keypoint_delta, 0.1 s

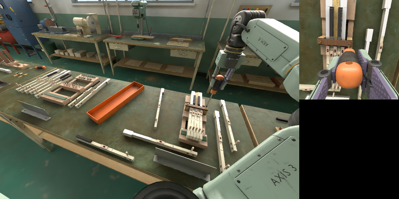R 332 295 459, 0 100 0, 96 0 -27, 31. Base. Camera 539, 0 66 76, 100 0 0

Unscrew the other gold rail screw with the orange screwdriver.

R501500499520500516480500484 B500500500
